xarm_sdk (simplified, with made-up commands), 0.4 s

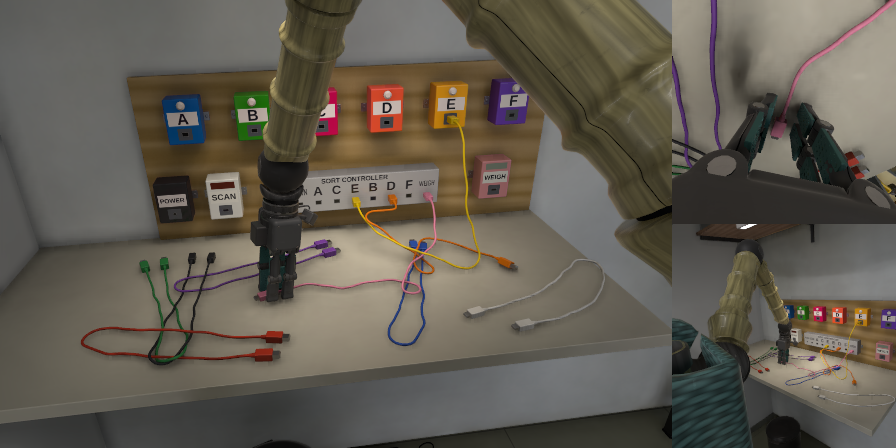R 555 -720 22, 12 8 -99, -51 86 1, 30. Base. Camera 386 39 527, 6 -89 -44, -100 -6 -3
arm.set_servo_cartesian([554.8, -720.4, 22.0, 179.6, 8.2, -149.1])
arm.set_gripper_position(226)
base.move(0.0, 0.0, 0.0)

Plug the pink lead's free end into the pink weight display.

arm.set_servo_cartesian([555.0, -719.9, 22.5, 179.6, 8.3, -149.1])
arm.set_gripper_position(0)
base.move(0.1, 0.0, 0.0)
